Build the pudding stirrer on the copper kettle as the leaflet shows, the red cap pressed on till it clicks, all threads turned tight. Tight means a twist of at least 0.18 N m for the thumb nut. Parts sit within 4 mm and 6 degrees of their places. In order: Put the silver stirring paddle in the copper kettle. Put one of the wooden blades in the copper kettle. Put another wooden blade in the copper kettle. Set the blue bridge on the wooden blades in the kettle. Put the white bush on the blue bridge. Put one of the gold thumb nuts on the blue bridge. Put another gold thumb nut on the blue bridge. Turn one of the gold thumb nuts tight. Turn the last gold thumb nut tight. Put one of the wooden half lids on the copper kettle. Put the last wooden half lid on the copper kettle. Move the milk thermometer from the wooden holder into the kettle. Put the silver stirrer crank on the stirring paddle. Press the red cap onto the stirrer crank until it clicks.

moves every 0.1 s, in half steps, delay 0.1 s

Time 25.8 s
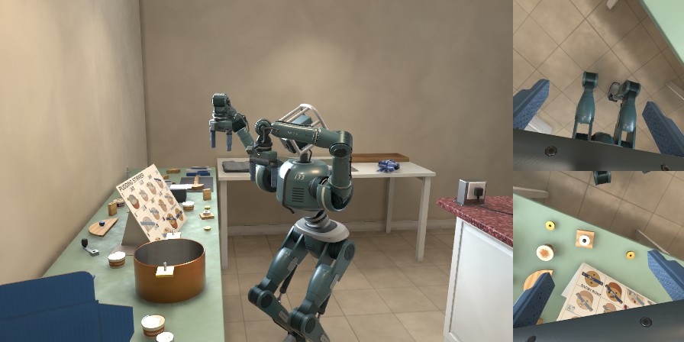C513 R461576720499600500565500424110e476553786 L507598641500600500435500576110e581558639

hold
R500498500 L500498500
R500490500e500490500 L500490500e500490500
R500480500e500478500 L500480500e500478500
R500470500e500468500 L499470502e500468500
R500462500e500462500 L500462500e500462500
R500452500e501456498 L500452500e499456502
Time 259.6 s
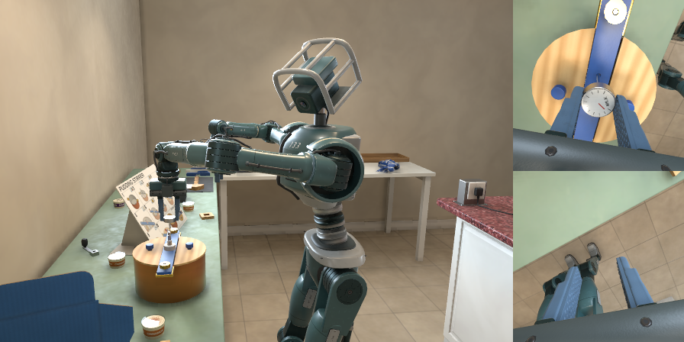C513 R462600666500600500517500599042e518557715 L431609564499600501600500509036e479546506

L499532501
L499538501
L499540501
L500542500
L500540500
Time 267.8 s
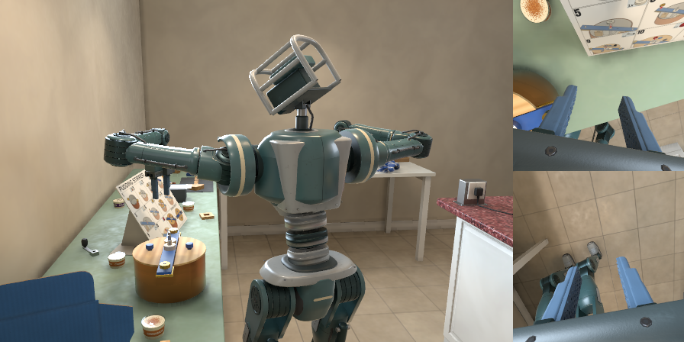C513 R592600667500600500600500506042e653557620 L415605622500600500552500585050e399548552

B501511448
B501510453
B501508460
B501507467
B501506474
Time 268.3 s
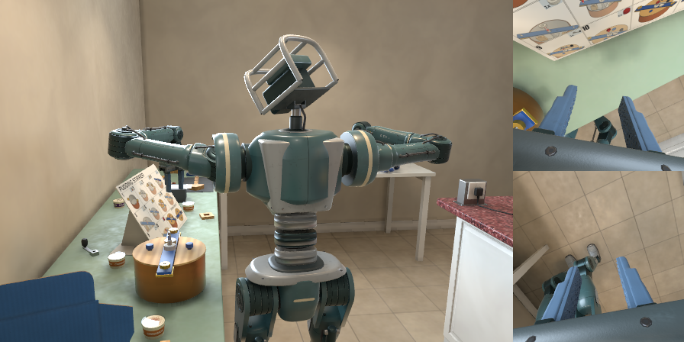C513 R606600654500600500599500489042e658557599 L423605641500600500566500575050e396548572

B500504481
B500502488
hold
hold
hold
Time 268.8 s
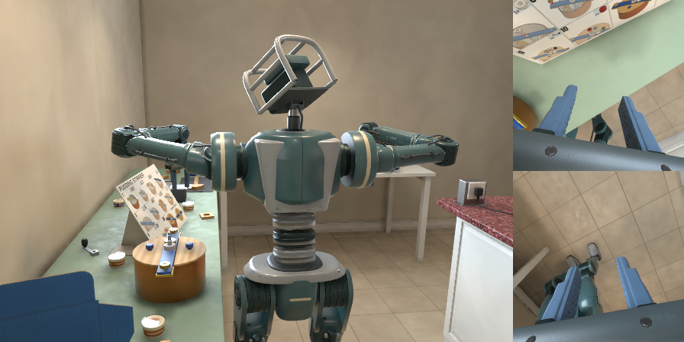C513 R609600650500600500599500484042e658557594 L426605646500600500570500572050e396548578

hold
hold
L490494496500500500503
L477486490
L455470481
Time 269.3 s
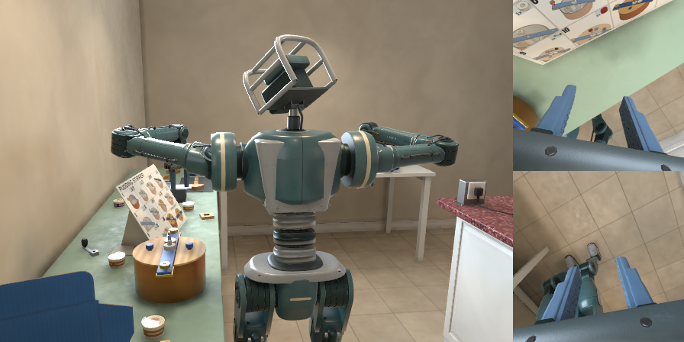C513 R609600650500600500599500484042e658557594 L424603645500600500570500572053e395548576

L437458471
L416448464
L405444458
L398450455500502500500
L395460455
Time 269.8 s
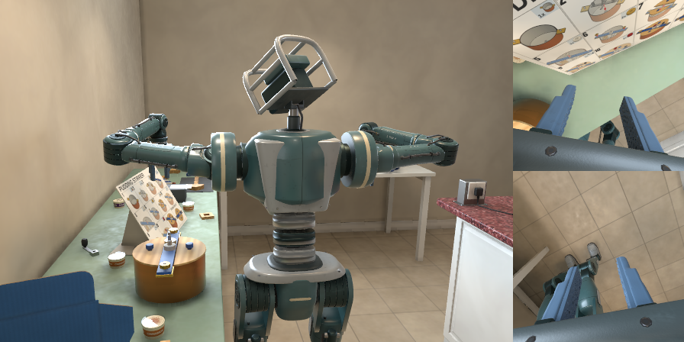C513 R609600650500600500599500484042e658557594 L402591636500600501570499572053e393552563

L391478453
L388490451
L385498451
L386504452
L392524455499502501500
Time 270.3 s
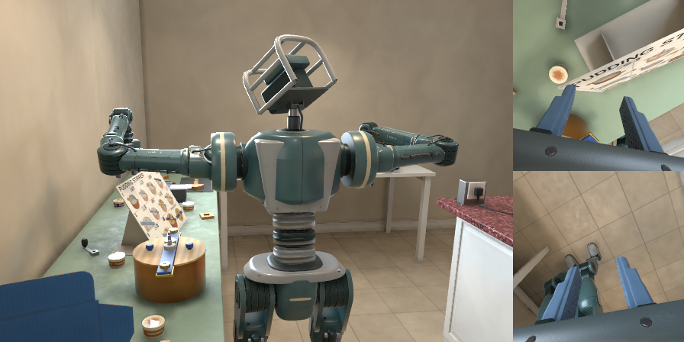C513 R609600650500600500599500484042e658557594 L373588623500600500570499571053e393557555

L399548459
L417576467
L435596476
L454604482
L466602487
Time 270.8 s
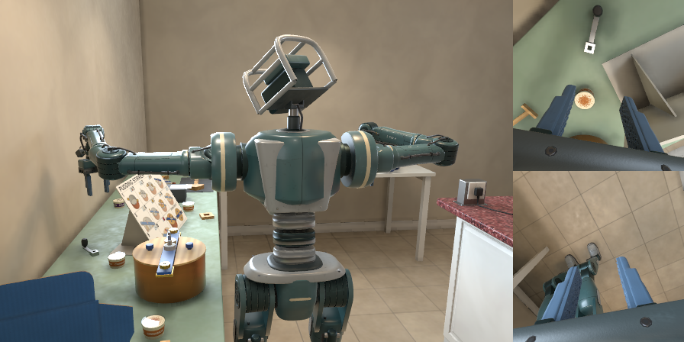C513 R609600650500600500599500484042e658557594 L354607615500600500571500571053e393560552

L478596491
L486588495
L493580499
L497576500
L500574500
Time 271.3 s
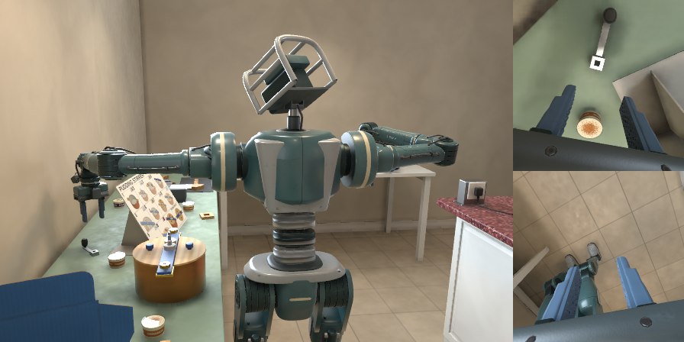C513 R609600650500600500599500484042e658557594 L350630613500600499571501571053e393561553

L500568500
L499554501
L499538501
L501518501
hold
